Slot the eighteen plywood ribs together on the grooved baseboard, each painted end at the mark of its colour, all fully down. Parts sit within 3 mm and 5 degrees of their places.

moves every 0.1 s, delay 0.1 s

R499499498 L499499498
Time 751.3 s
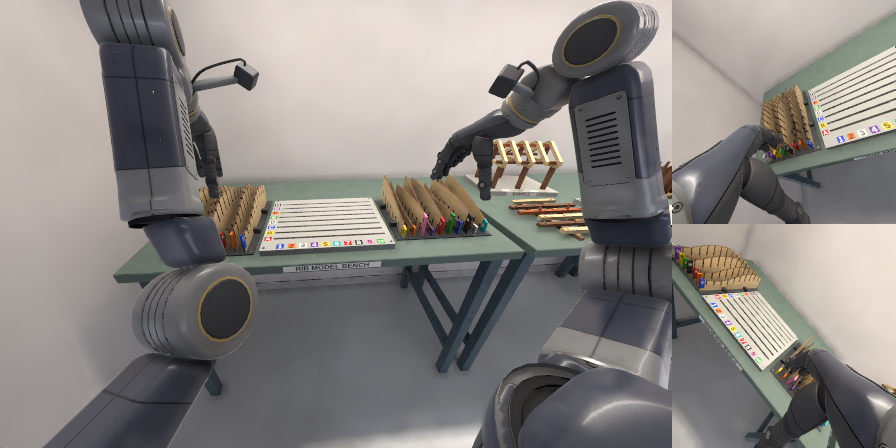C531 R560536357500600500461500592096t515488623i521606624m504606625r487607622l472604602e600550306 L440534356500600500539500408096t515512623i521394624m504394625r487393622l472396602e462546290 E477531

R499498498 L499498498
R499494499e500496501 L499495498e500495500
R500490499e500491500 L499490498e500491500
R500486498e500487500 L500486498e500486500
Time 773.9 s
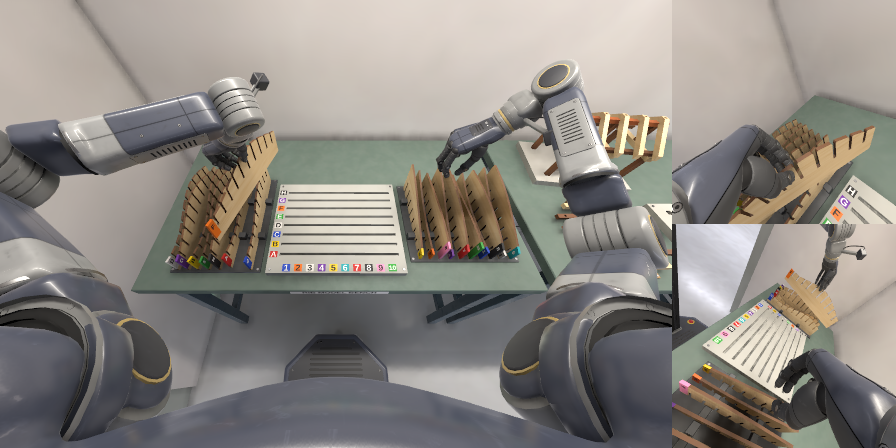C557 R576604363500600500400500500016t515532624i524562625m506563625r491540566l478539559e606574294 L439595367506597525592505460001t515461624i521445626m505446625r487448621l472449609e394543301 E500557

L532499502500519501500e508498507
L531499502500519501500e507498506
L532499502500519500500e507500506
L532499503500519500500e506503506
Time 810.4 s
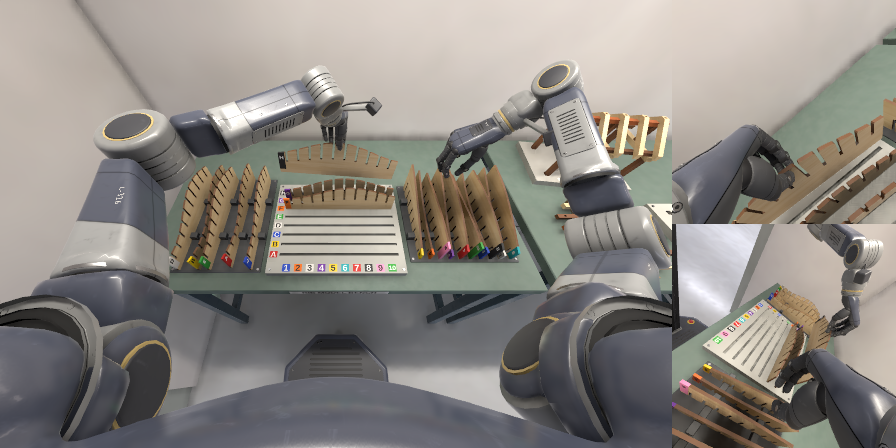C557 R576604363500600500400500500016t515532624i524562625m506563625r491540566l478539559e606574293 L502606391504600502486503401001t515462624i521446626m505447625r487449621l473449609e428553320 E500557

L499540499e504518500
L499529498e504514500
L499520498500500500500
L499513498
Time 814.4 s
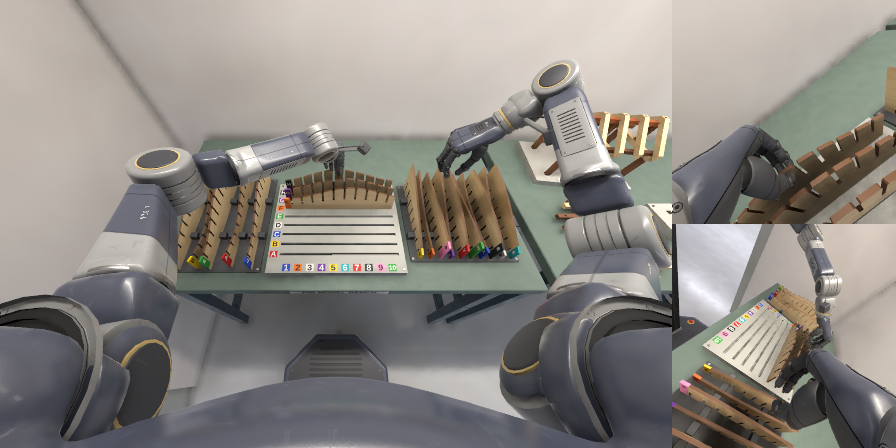C557 R576603363500600500400500500016t515532624i524562625m506563625r491540566l478539559e606573294 L501630391510599504488505401004t515464625i521445626m504446626r487448621l473448609e428567319 E500557

Lt500504500i500496500m500495500r500495500l500495500
Li500496500
Lt500501500m500496500r500494500l500492500
L498499499
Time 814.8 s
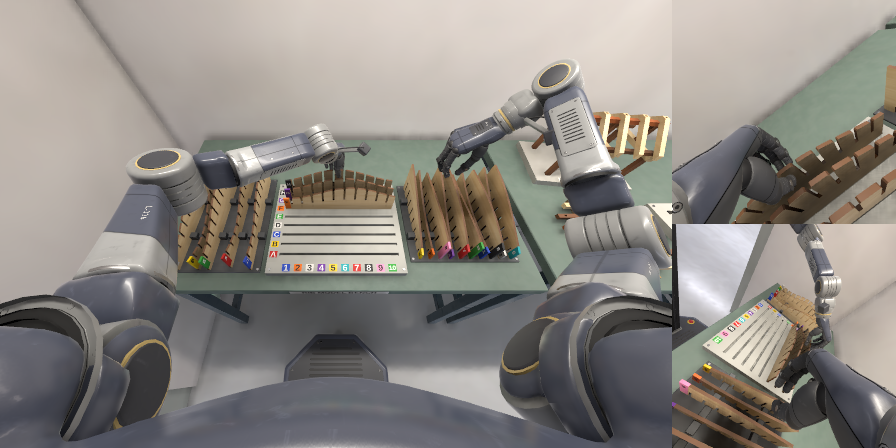C557 R576603363500600500400500500016t515532624i524562625m506563625r491540566l478539559e606573293 L501631391510599504488505401012t515468624i521440625m504441625r487443621l473443609e428567318 E500557

hold
L499497499t500501500i500499500m500498500r500498501l500497500e502496501
L499485499t500501500m500499500e501491502
L497473498500499499500i500498500m500499500r500498500l500498500e497486502
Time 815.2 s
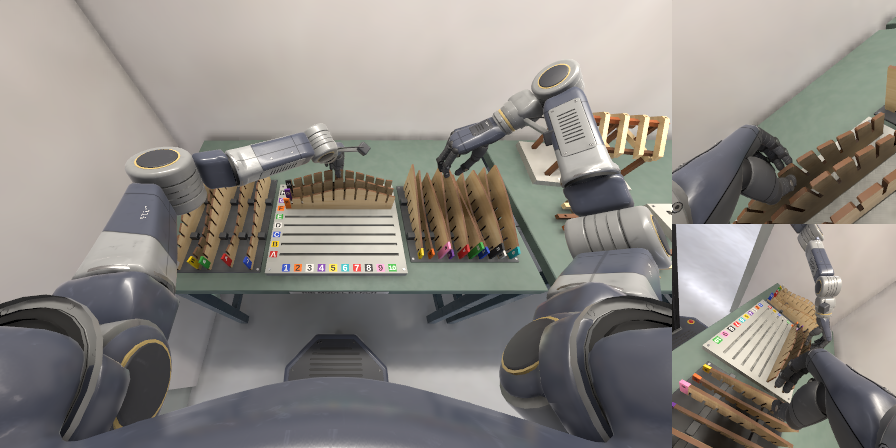C557 R576604363500600500400500500016t515532624i524562625m506563625r491540566l478539559e606574293 L501630391510599504488505401014t515468624i521439625m504439625r487439621l472437609e428567318 E500557

L486471494501493499500t500501500r500499500
L476476491501488498500
L469486490501484497500
L467495489501483497500
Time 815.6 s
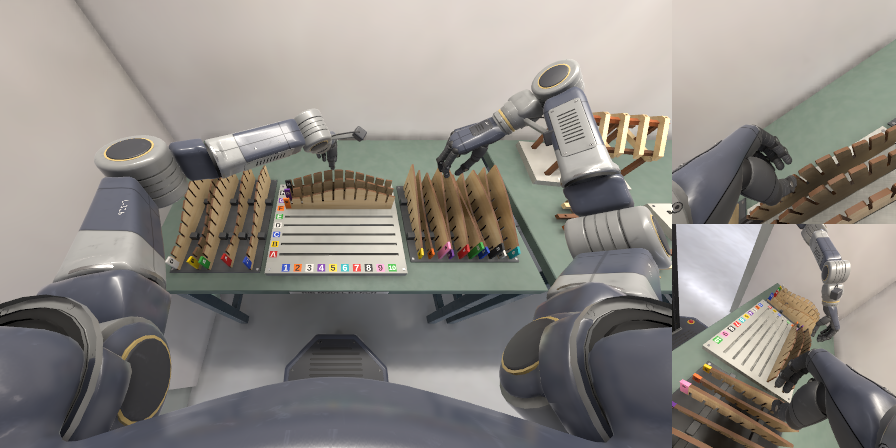C557 R576603363500600500400500500016t515532624i524562625m506563625r491540566l478539559e606573293 L492618388512599507504506400016t515469624i521438625m504438626r487437622l472435609e419561317 E500557

L466499489502482497500e481501492
L466500489502482497500e482499492
L467500488501483497500
L467500488501483497500
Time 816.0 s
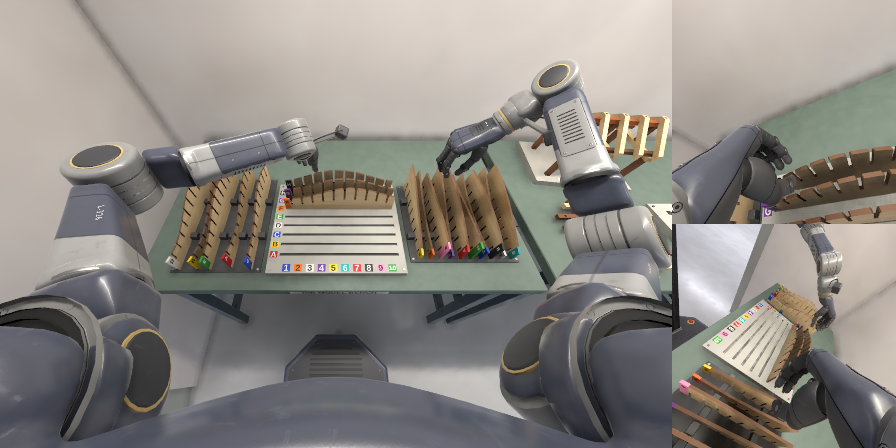C557 R576604363500600500400500500016t515532624i524562625m506563625r491540566l478539559e606573293 L480618385514598512528508404016t515469624i521438625m504438626r487437622l472435609e412561314 E500557

L467500489501482497500
L467500489501482498500e486502491
L467500489501483498500e487502491
L467500489501483498500e486503490
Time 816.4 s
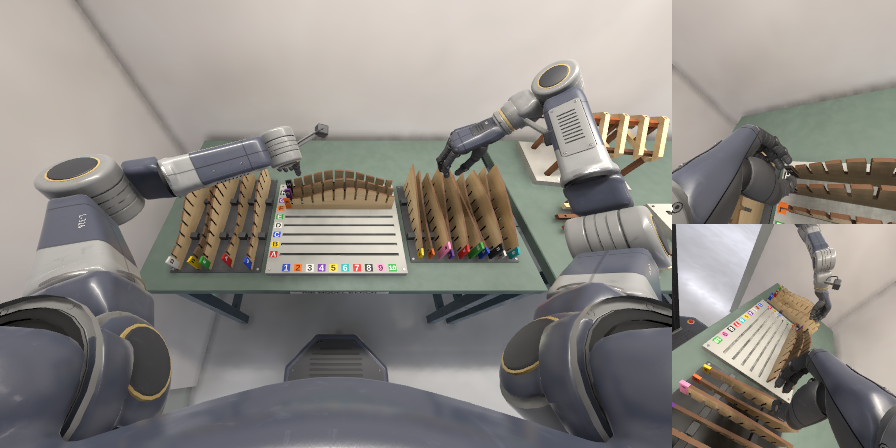C557 R576604363500600500400500500016t515532624i524562625m506563625r491540566l478539559e606574293 L466618380514597518552508415016t515469624i521438625m504438626r487437622l472435609e405563309 E500557

L467500488502482497500e487503490
L468500488502482497500
L468500489501482497500
L467500489501482497500
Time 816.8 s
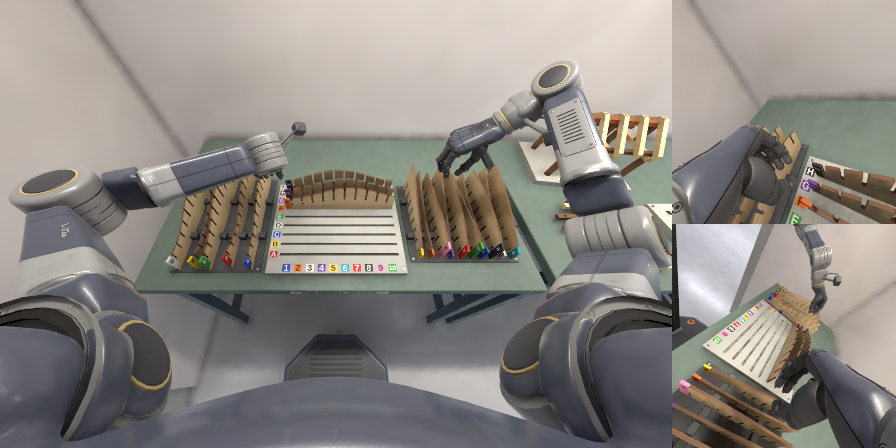C557 R576604363500600500400500500016t515532624i524562625m506563625r491540566l478539559e606573293 L452619376513596524573507432016t515469624i521438625m504438626r487437622l472435609e399565304 E500557

L467500489501483498500e490504490
L468500489501483498500e490502490
L468499489502482497500e491503490
L468500488502482497500e491506489
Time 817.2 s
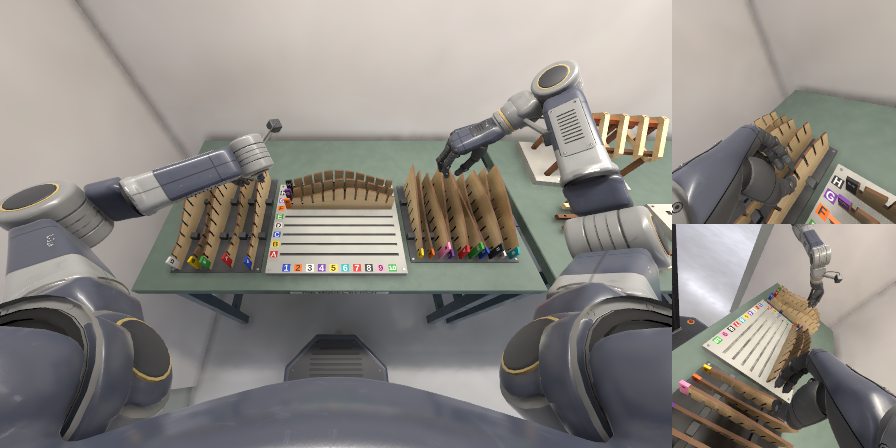C557 R576604363500600500400500500016t515532624i524562625m506563625r491540566l478539559e606574293 L437619372510595529589505455016t515469624i521438625m504438626r487437622l472435609e394567299 E500557

L468500488501483497500e491505489
L468501489501483497500e492505489
L469508490501483498500e493508489
L472519490501484498500e496513490
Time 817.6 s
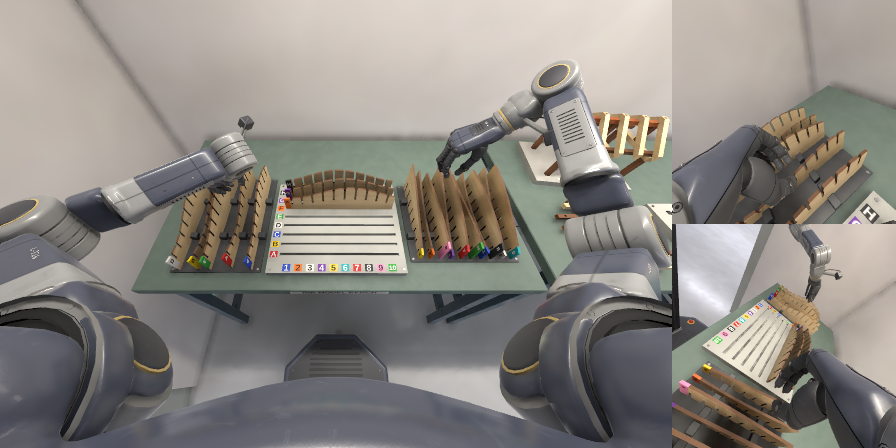C557 R576604363500600500400500500016t515532624i524562625m506563625r491540566l478539559e606574293 L423619368506594533598501480016t515469624i521438625m504438626r487437622l472435609e389569294 E500557

L482533494501490499500e500518493
L493543497e504520496
L499541498500499500500e506519498
L500531499e506514500
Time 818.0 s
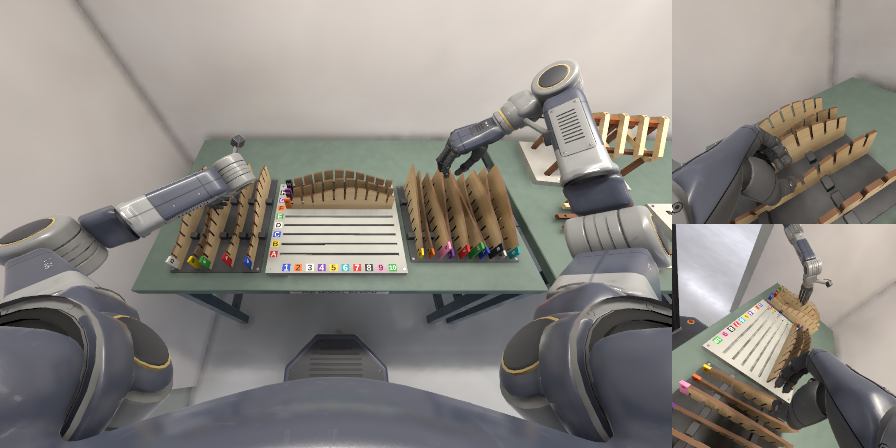C557 R576603363500600500400500500016t515532624i524562625m506563625r491540566l478539559e606573294 L417635366503594535600500492016t515469624i521438625m504438626r487437622l472435609e389576290 E500557

L501516499
L501504499
L500500498
hold
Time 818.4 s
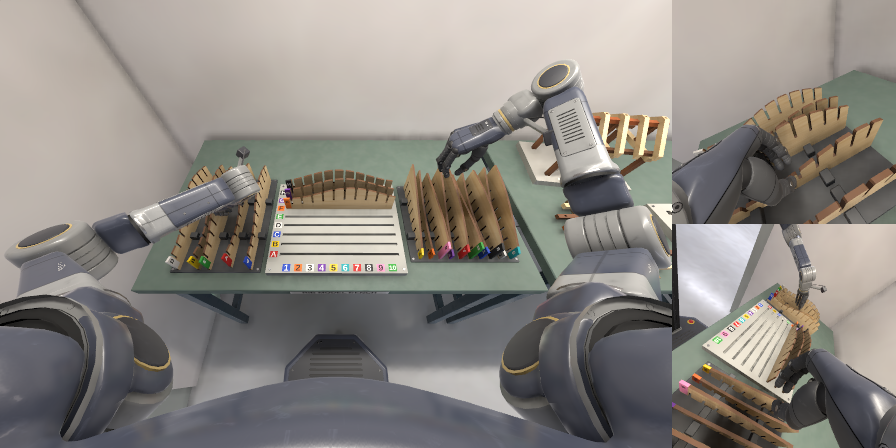C557 R576603363500600500400500500016t515532624i524562625m506563625r491540566l478539559e606573293 L417641366503594535600500492016t515469624i521438625m504438626r487437622l472435609e390580290 E500557

hold
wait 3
L501499500
hold
hold
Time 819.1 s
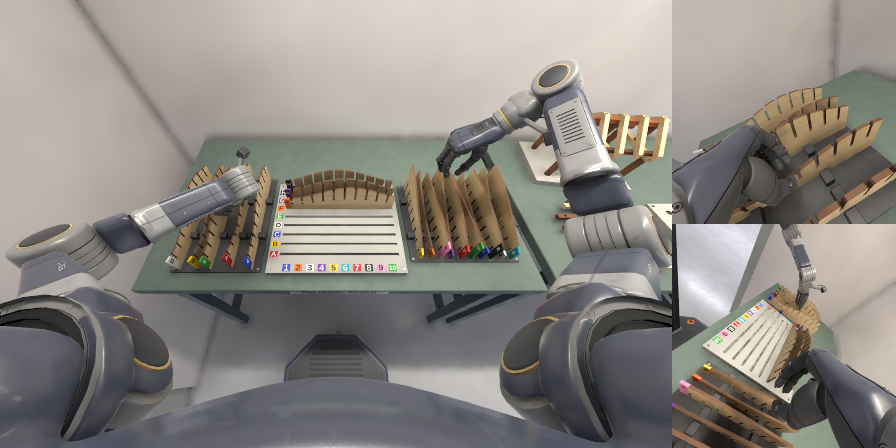C557 R576603363500600500400500500016t515532624i524562625m506563625r491540566l478539559e606573293 L417641366503594535600500492016t515469624i521438625m504438626r487437622l472435609e390580290 E500557

hold
L501507499
L502514499501501500500
L501516499
L500514499
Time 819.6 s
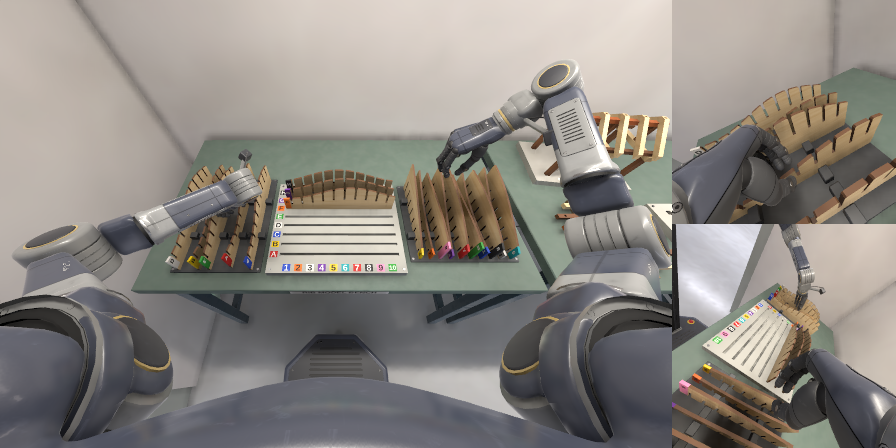C557 R576603363500600500400500500016t515532624i524562625m506563625r491540566l478539559e606573294 L418645366503594535600500491016t515469624i521438625m504438626r487437622l472435609e391582290 E500557

L500508499
hold
hold
Lt500495500i500505500m500505500r500504500l500504500
Lr500505500l500505500
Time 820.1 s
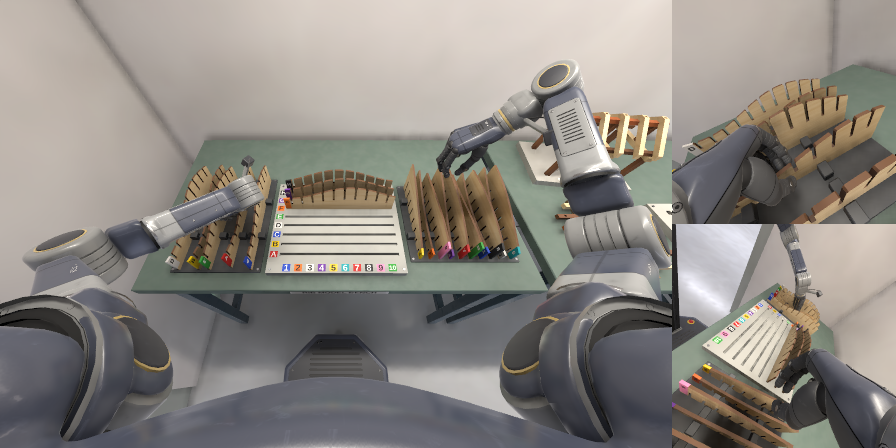C557 R576603363500600500400500500016t515532624i524562625m506563625r491540566l478539559e606573293 L418648366503594535600500491016t515469624i521438625m504438626r487437622l472435609e392584289 E500557

Lt500495500i500506500m500506500r500505500l500505500
Lt500495500i500506500m500506500r500505500l500505500
Lt500495500i500506500m500506500r500505500l500505500
Lt500499500i500504500m500501500r500506500l500506500
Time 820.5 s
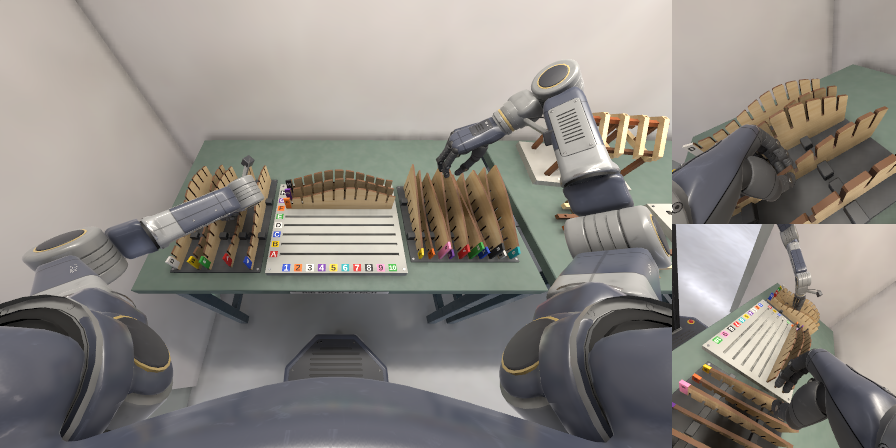C557 R576603363500600500400500500016t515532624i524562625m506563625r491540566l478539559e606573293 L418648366503594535600500491004t515463625i522444626m504445626r487444622l472442609e392584290 E500557

L500500499t500492497i499504498m500502498r500506500l500506500
Lt501484493i499507496m500504497
Lt502479491i499510495m500505497r501504498
Lr501505498
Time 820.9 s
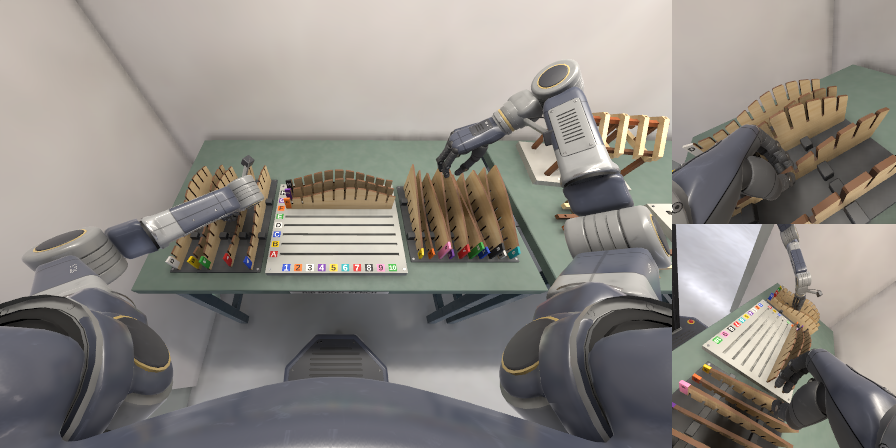C557 R576603363500600500400500500016t515532624i524562625m506563625r491540566l478539559e606573294 L417648366503594535600500491002t515462624i521445625m504446625r487447623l472448609e392584290 E500557

Li499511496m500506498l500501500
Lt502481493r501505498
hold
L501498499
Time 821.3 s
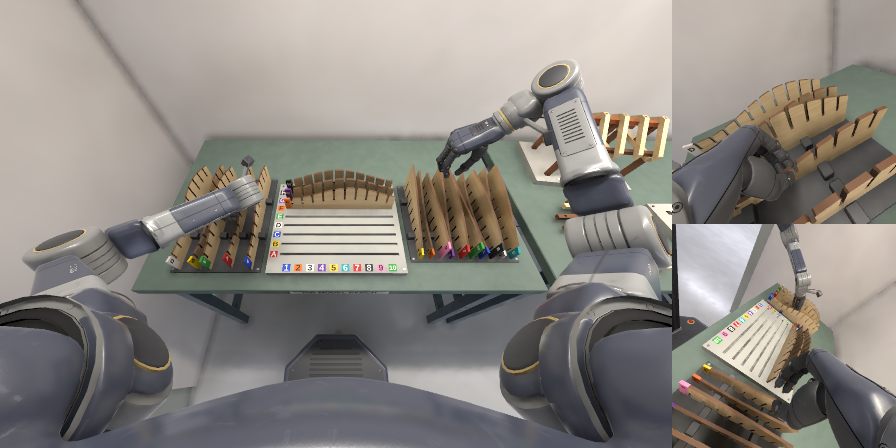C557 R576603363500600500400500500016t515532624i524562625m506563625r491540566l478539559e606573293 L417648366503594535600500491001t515462624i521445625m503446626r487447623l472449609e392584290 E500557

L501490499
L501479499e497488504
L500467499501501502500
L501458499502503504500
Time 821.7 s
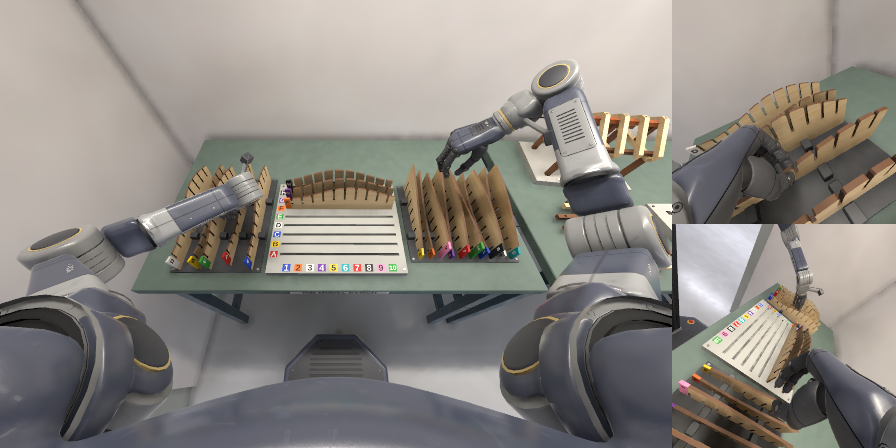C557 R576603363500600500400500500016t515532624i524562625m506563625r491540566l478539559e606573293 L418644366503594535600500491001t515462624i521446625m503446626r488448623l472449609e391581290 E500557

L500451498502503503500e493478502
L499447499502502502500e493474503
L500446498e495475504
L504449497500503500500e496478503
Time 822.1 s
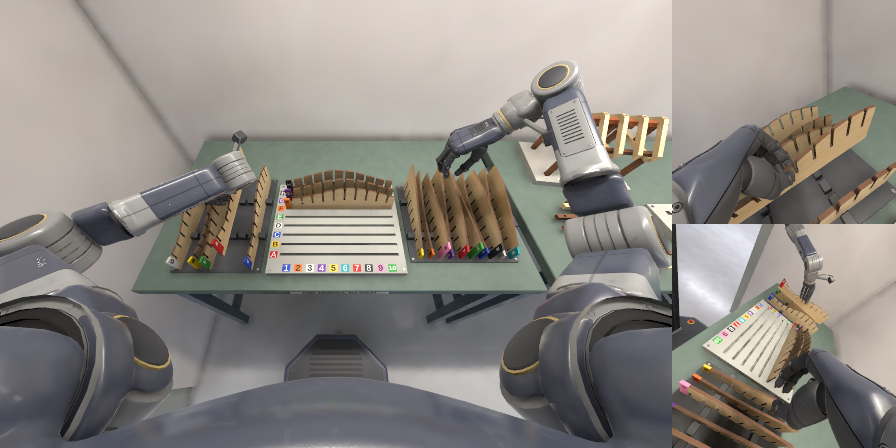C557 R576604363500600500400500500016t515532624i524562625m506563625r491540566l478539559e606574293 L418624366500593538599505487001t516462624i521445626m503447625r488450622l472449609e387572291 E500557

L515464492499509500500e497481502
L527480487500515500500
L532491484500517500500
L533497484500518501500
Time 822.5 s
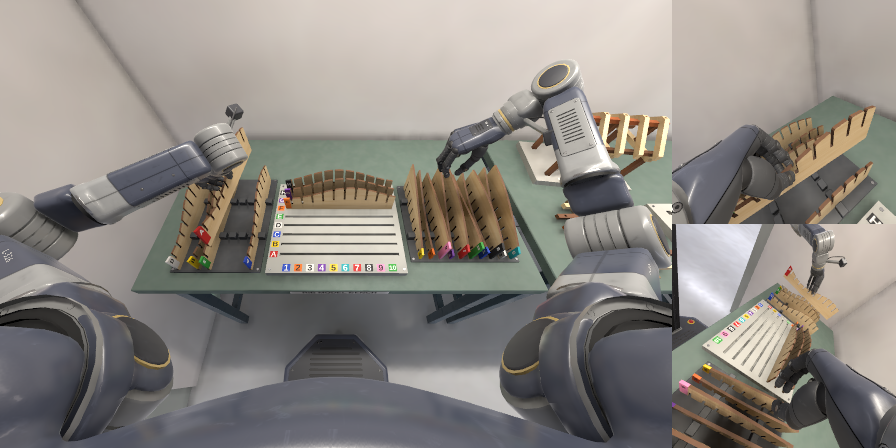C557 R576603363500600500400500500016t515532624i524562625m506563625r491540566l478539559e606573293 L424607363505593537597505475001t516462624i521445626m503447625r488450622l472449609e386564291 E500557

L533500484499519501500e499498500
L533500484499519500500t500481492i499512495r500501499e500496501
L532499484500518500500e501497502
L533499484500518500500e502500503
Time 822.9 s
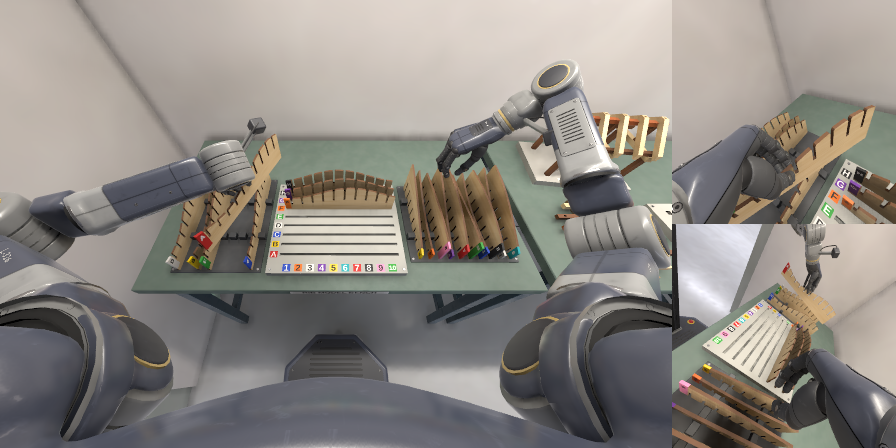C557 R576604363500600500400500500016t515532624i524562625m506563625r491540566l478539559e606573294 L441607355515593533584505446001t516461624i521445626m503447625r488450621l472449609e386563291 E500557

L533499484499518500500e504499505
L533500484499518500500e504497506
L533499485500519500500
L533499485500519500500
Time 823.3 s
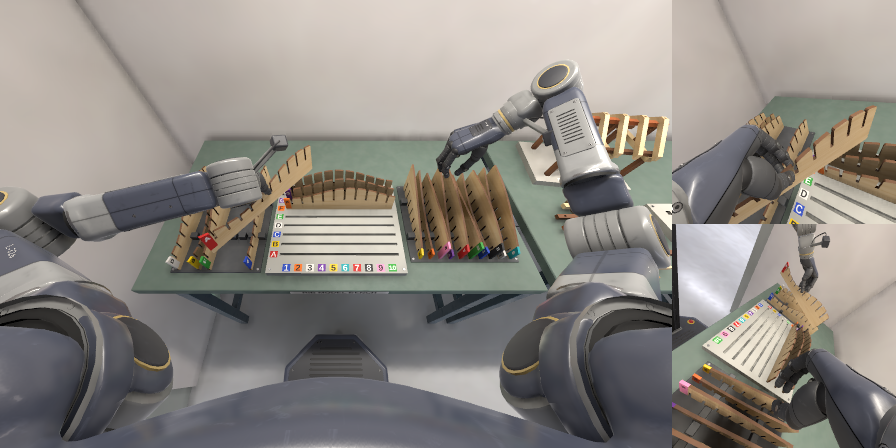C557 R576604363500600500400500500016t515532624i524562625m506563625r491540566l478539559e606573294 L456607349523594527566505425000t516461624i521445626m503447625r488449621l472449609e387562293 E500557

L533499484500518500500
L533499484499518501500e507499510
L533499484499519501500e507496510
L533499485500519500500e510496510
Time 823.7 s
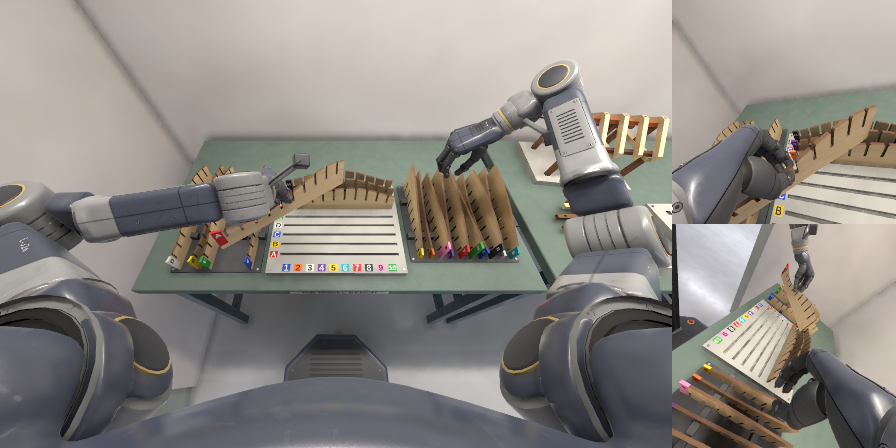C557 R576604363500600500400500500016t515532624i524562625m506563625r491540566l478539559e606573294 L471607342528594519543505410000t516461624i521445626m503447625r488449621l472449609e391562298 E500557

L533500484500518500500e510498511
L533499484499518500500e513498512
L533499485499518500500t499482493e513499512
L533499485500518500500e513499512
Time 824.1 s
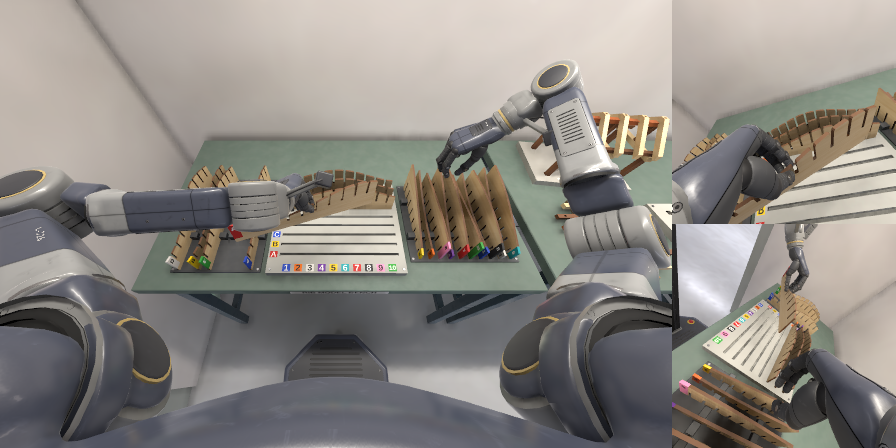C557 R576604363500600500400500500016t515532624i524562625m506563625r491540566l478539559e606573294 L484607336531594511519505402000t516461624i521445626m503447625r488449621l472449609e395561302 E500557

L533504485500518500500e514501512
L531511486500517500500e515504511
L521527490500512500500
L510543494500506500500
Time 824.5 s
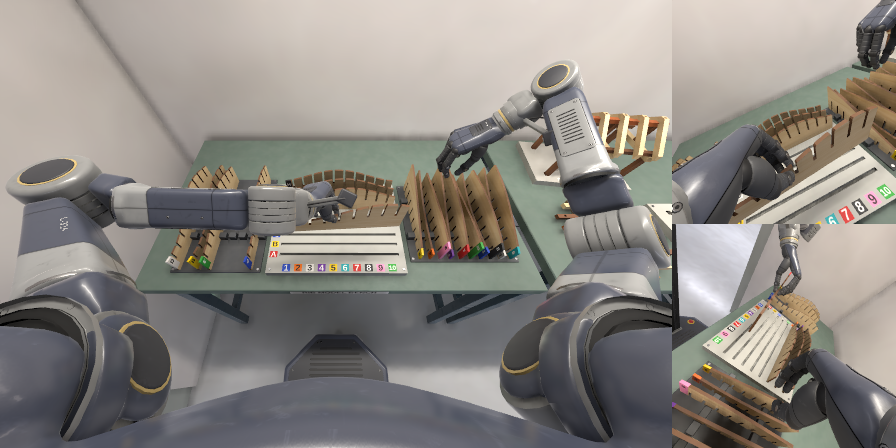C557 R576604363500600500400500500016t515532624i524562625m506563625r491540566l478539559e606573294 L498610330532595502493505400001t515461624i521445626m503447625r488449621l472449609e401562307 E500557

L502551497e502531494
L499549498e501529492
L499539498500500499500e500523492
L499528498e501516494
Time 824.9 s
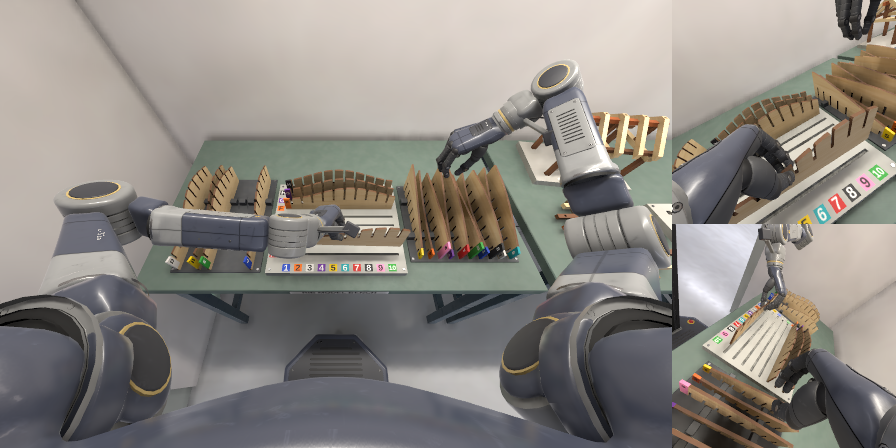C557 R576604363500600500400500500016t515532624i524562625m506563625r491540566l478539559e606573293 L501630328532595500487504401001t515461624i521445626m503447626r488449621l472449609e403574305 E500557

L499514499
hold
hold
hold
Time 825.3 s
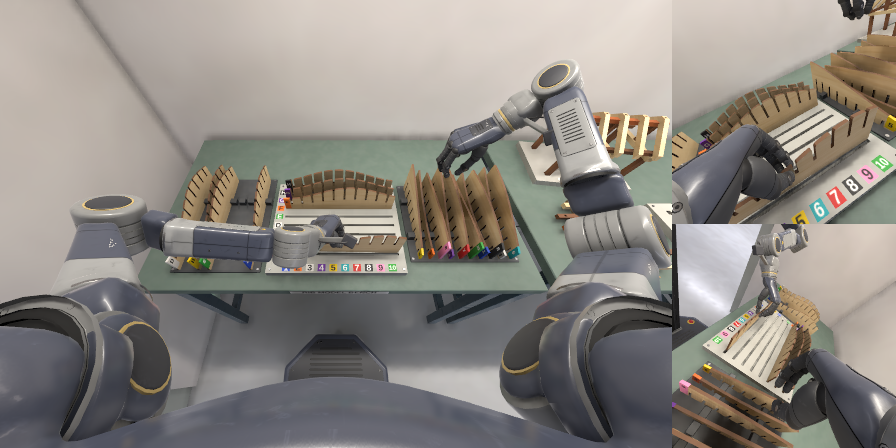C557 R576603363500600500400500500016t515532624i524562625m506563625r491540566l478539559e606573294 L501638328532595500487504401001t515461624i521445626m503447626r488449621l472449609e403578304 E500557

L499499499
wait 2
L499501499500502501500
L499503499500503501500
L499507499
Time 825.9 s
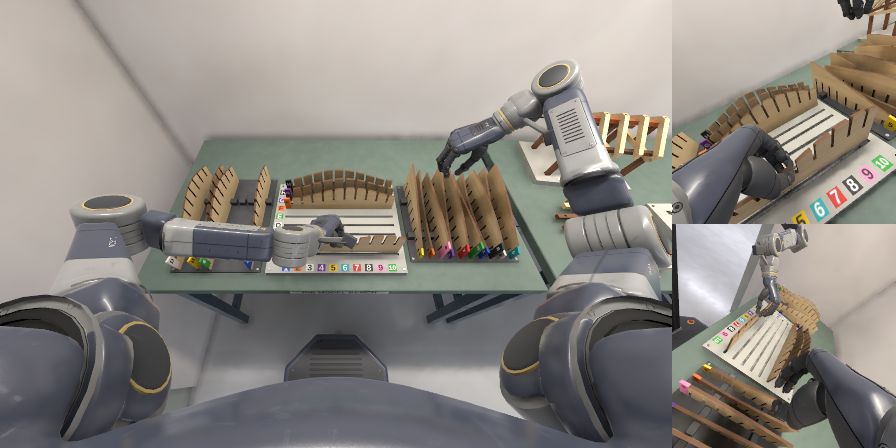C557 R576603363500600500400500500016t515532624i524562625m506563625r491540566l478539559e606573294 L501638328532595499486504401001t515461624i521445626m503447626r488449621l472449609e403578304 E500557

L499509499500501500500
L500507499500500500500
L500503499500498500500
L499501499500497500500
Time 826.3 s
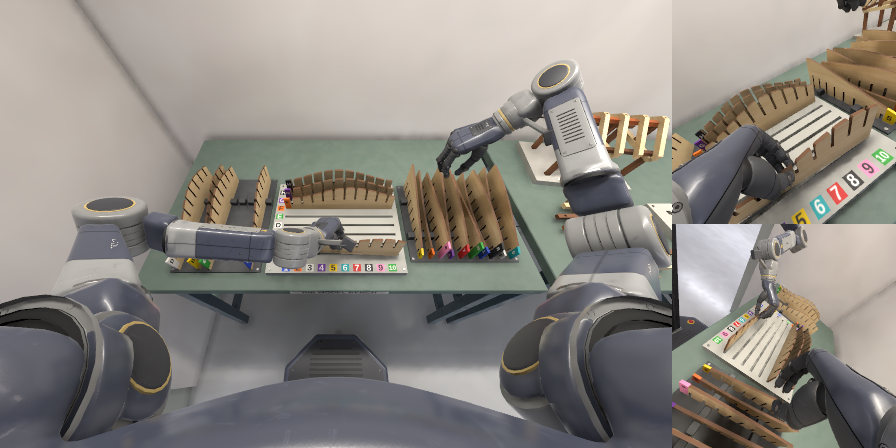C557 R576603363500600500400500500016t515532624i524562625m506563625r491540566l478539559e606573294 L501641328531595499484504401001t515461624i521445626m503447626r488449621l472449609e403579303 E500557

L499501499501497500500
L499501499501497500500
L499501499500497500500t499482493i499513495m501505497r500501500
L500501499500500500500
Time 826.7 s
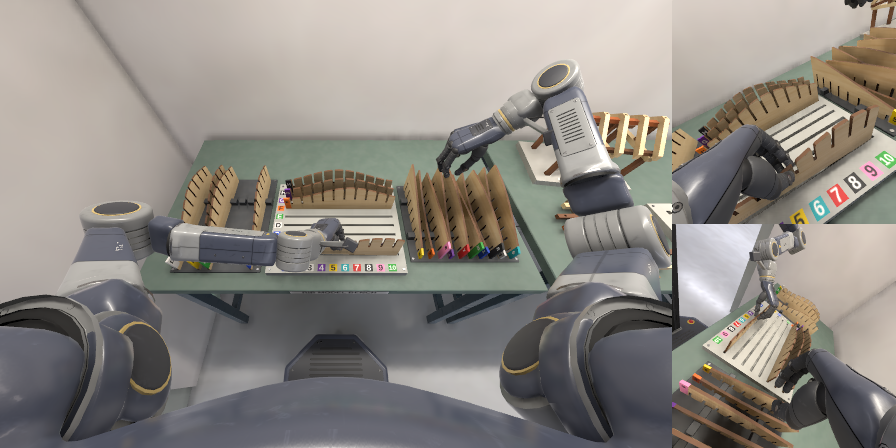C557 R576603363500600500400500500016t515532624i524562625m506563625r491540566l478539559e606573294 L501642328531595501489504401000t515461624i521445626m503447626r488449622l472449609e404582303 E500557

L499502499500502500500
L499501499500502500500
hold
hold
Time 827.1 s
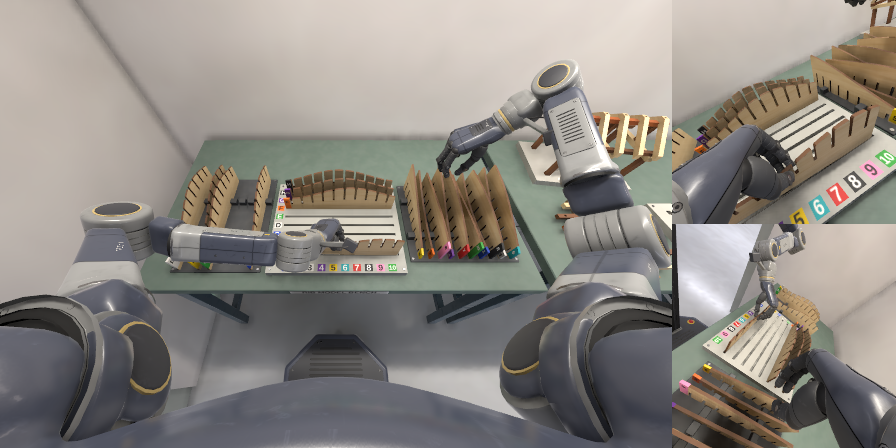C557 R576603363500600500400500500016t515532624i524562625m506563625r491540566l478539559e606573294 L501642328531595500487504401001t515461624i522445626m504447625r487449622l472449609e404582303 E500557

hold
hold
L501500498502501499500
L503501498504501499500
L504503498503500499500
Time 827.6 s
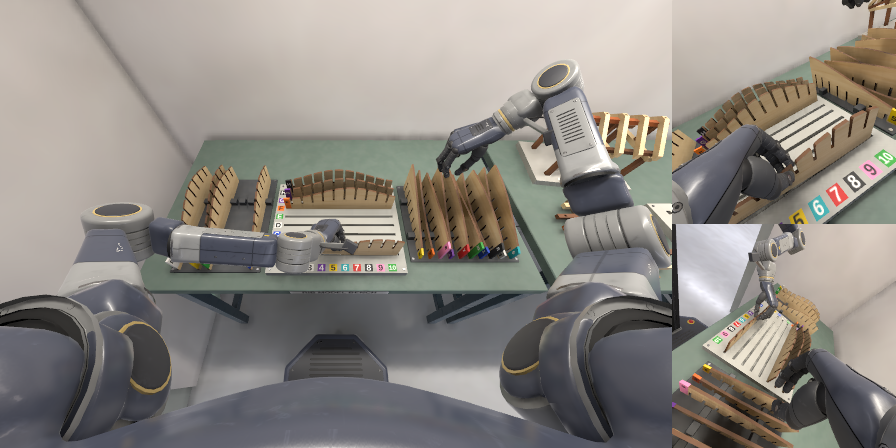C557 R576603363500600500400500500016t515532624i524562625m506563625r491540566l478539559e606573294 L502643328532595502486506401001t515461624i522445626m504447625r487449622l472449609e404582302 E500557

L504504498501500498500e503503500
L503505498500500498500
L501507499500500497500
L499509499500500496500r500502499
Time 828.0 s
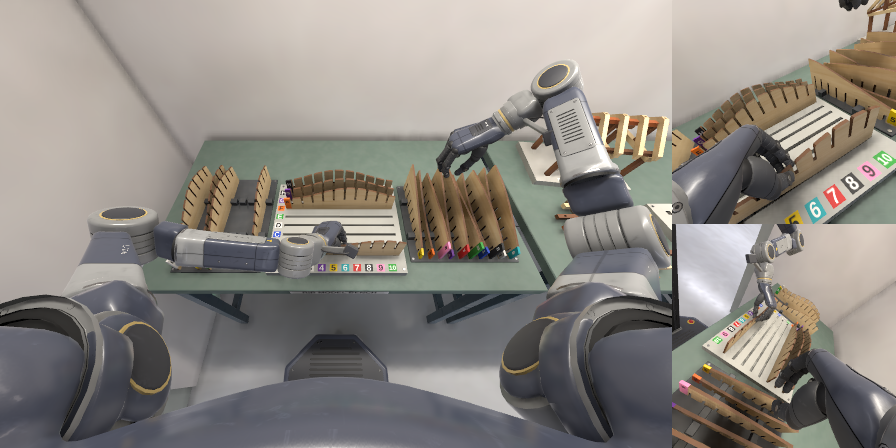C557 R576604363500600500400500500016t515532624i524562625m506563625r491540566l478539559e606573294 L503644328534594503487508401000t515461624i522445626m504447625r487449622l472449609e405584302 E500557

L498510499500501496500
L499507499
hold
L500502499
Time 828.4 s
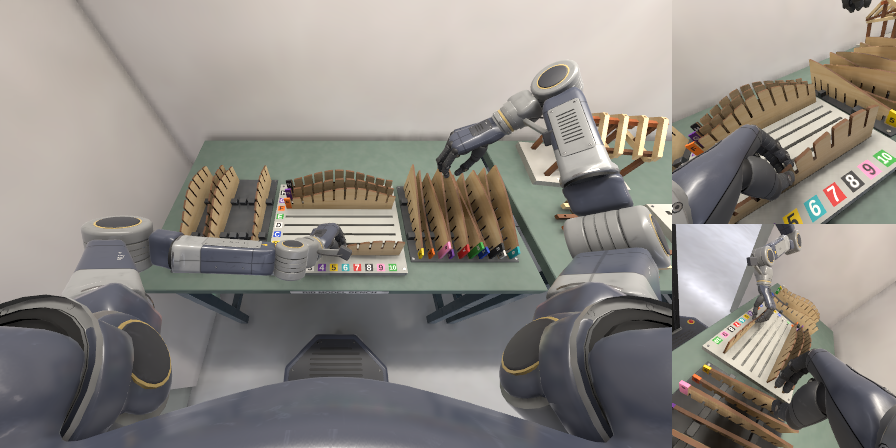C557 R576604363500600500400500500016t515532624i524562625m506563625r491540566l478539559e606573294 L502647329538592503487509401000t515461624i522445626m504447625r487449622l472449609e402586299 E500557

L499501499
L499501499
hold
hold
L500499499
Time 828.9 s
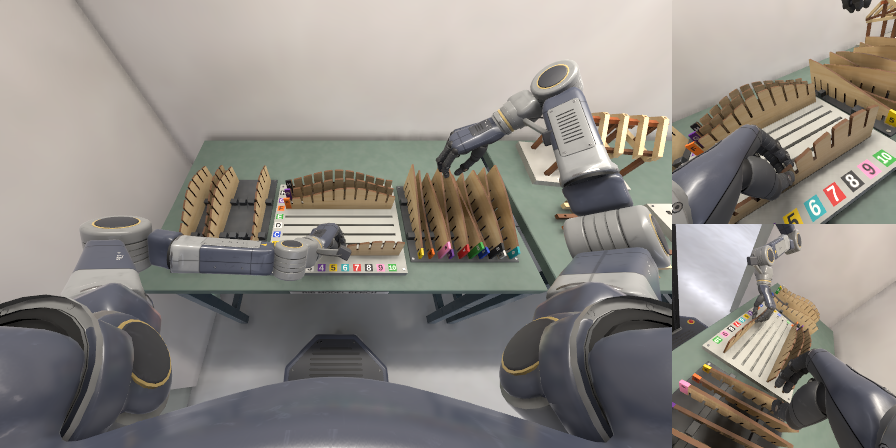C557 R576604363500600500400500500016t515532624i524562625m506563625r491540566l478539559e606573294 L502647328538593503487509401000t515461624i522445626m504447625r487449622l472449609e402586298 E500557

hold
hold
hold
hold
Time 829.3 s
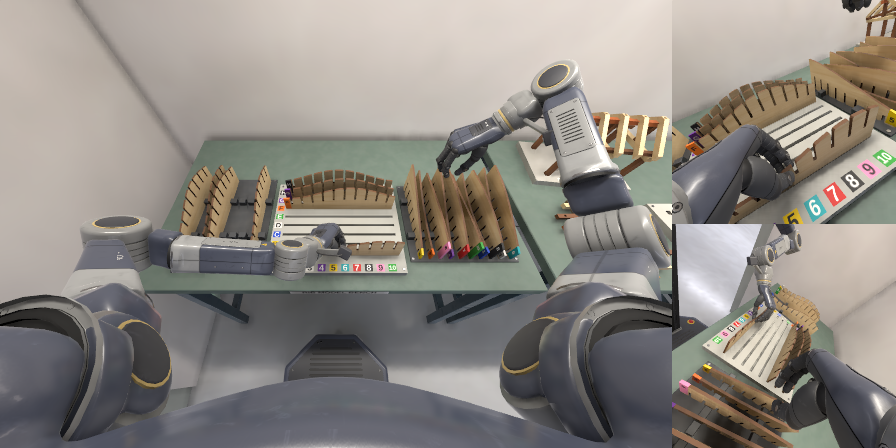C557 R576604363500600500400500500016t515532624i524562625m506563625r491540566l478539559e606573294 L502646328538593503487509401001t515461624i522445626m504447625r487449622l472449609e402586299 E500557

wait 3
Lt499487496i499509497m500503499
Lt500496499i500503499m500501500r500501500
Lt500501500i500499500m500499500r500499500l500499500
Lt500502500i500498500m500498500r500497500l500497500
Lt500503500i500497500m500496500r500496500l500496500
Lt500504500i500495500m500495500r500494500l500495500
Lt500504500m500495500r500492500l500492500
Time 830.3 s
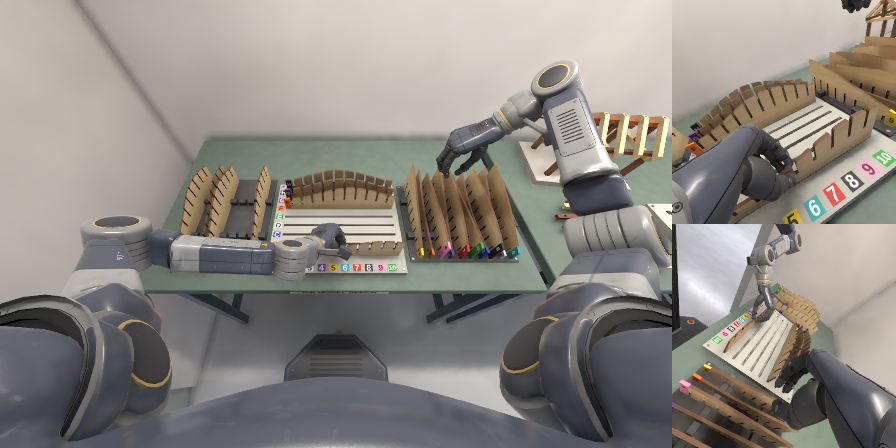C557 R576604363500600500400500500016t515532624i524562625m506563625r491540566l478539559e606573294 L502646328538593503487509401007t515465625i522442626m504444626r487446622l472446609e402586298 E500557

Lt500502500l500492500
Li500500499l500493500
hold
L499497499i499500500m500499500
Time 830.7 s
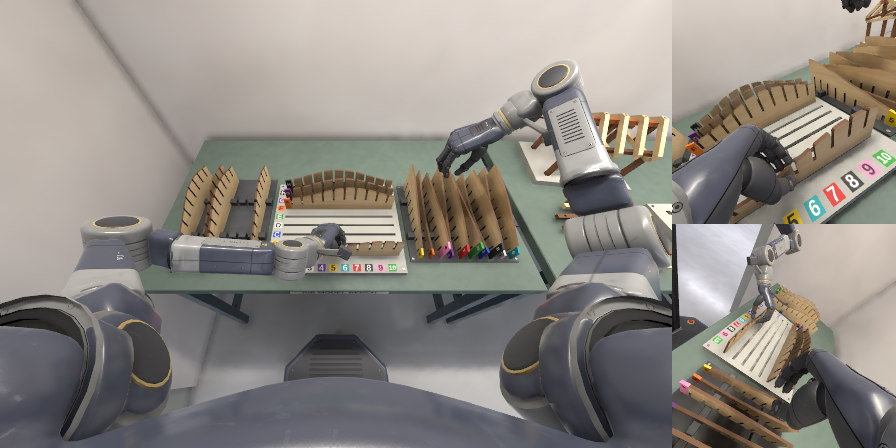C557 R576604363500600500400500500016t515532624i524562625m506563625r491540566l478539559e606573294 L502646328538593503487509401013t515468625i522439625m504440626r487439622l472437609e402586299 E500557

L499485499
L498471499t500501500i500499500m500498500r500499500l501499500
L498458499500499500500m500499500e497475511
L494453501499497499500i500499500e496470510
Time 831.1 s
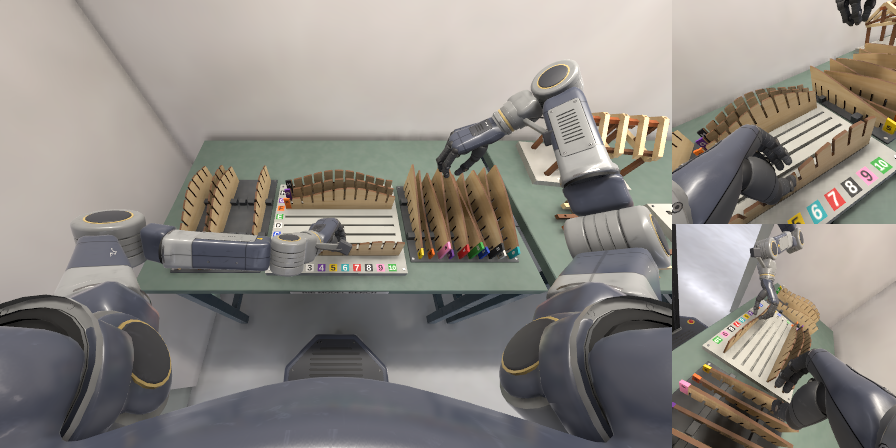C557 R576604363500600500400500500016t515532624i524562625m506563625r491540566l478539559e606573294 L501638328538593503487509401015t515468625i521439625m504438626r487438622l472436609e401583299 E500557

L481463505498492499500
L467478509498487498500
L459490511497484497500e474495476
L456497512497482497500e476495475
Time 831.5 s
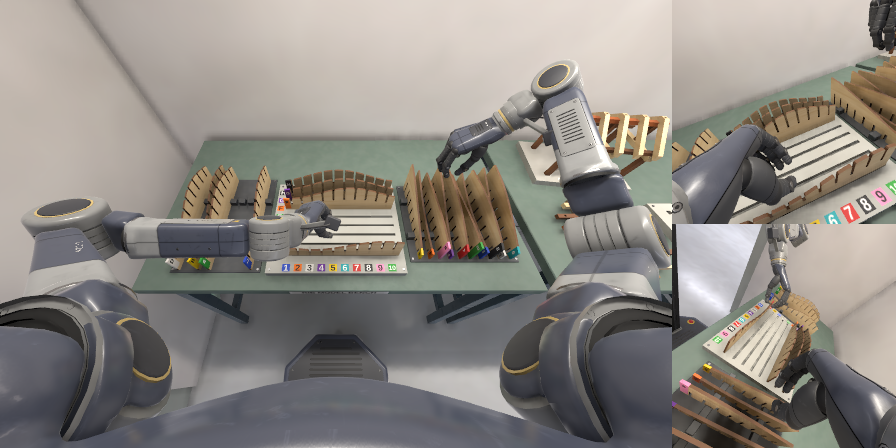C557 R576604363500600500400500500016t515532624i524562625m506563625r491540566l478539559e606573294 L492624331539592506502506400016t515469625i521438626m504438626r487438622l473436609e395574298 E500557

L456500512497482498500
L457501512497482498500
L458500512497482497500e483499474
L458499513497482497500e485496477
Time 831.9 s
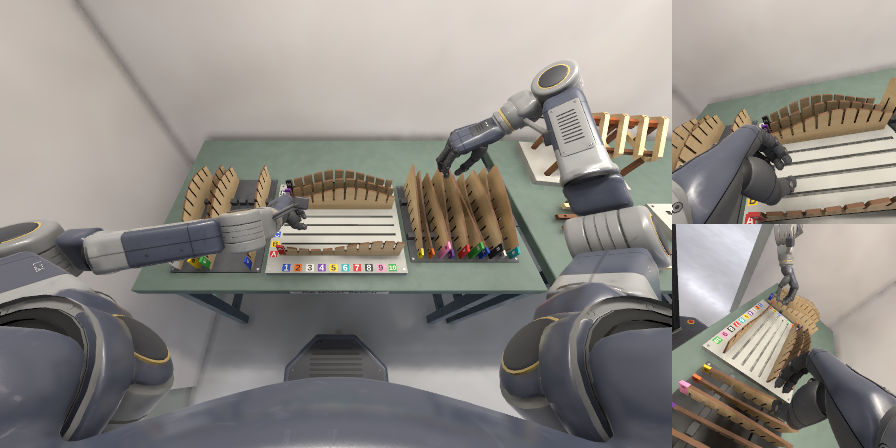C557 R576604363500600500400500500016t515532624i524562625m506563625r491540566l478539559e606573294 L471624338540590513532500405016t515469625i521438626m504438626r487438622l473436609e383573284 E500557

L457500513497482498500e488496479
L457500512497482498500e490497480
L458499512497483498500e491496482
L458500512497482498500e492498484
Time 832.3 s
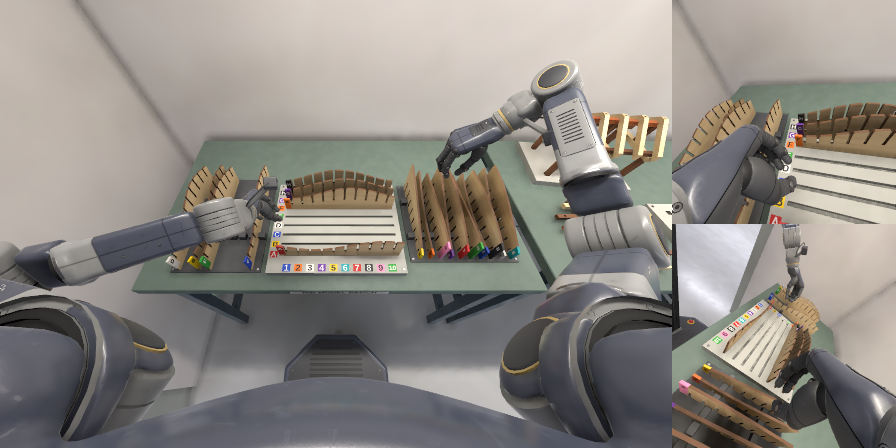C557 R576604363500600500400500500016t515532624i524562625m506563625r491540566l478539559e606573294 L454624344539590519553495416016t515469625i521438626m504438626r487438622l473436609e379572276 E500557

L458500512497482498500e495499487
L458499512497482498500e496499489
L458499513497482498500e497499492
L457500512497482497500e499499494
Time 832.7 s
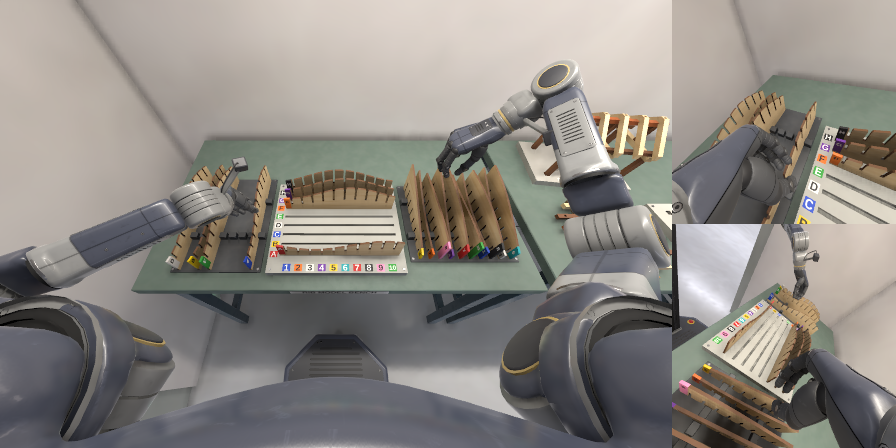C557 R576604363500600500400500500016t515532624i524562625m506563625r491540566l478539559e606573294 L436624350537590525574489433016t515469625i521438626m504438626r487438622l473436609e376571270 E500557

L458500512497482497500e498497496
L458499512497482498500
L458499512497483498500
L458499513497483498500e501498504
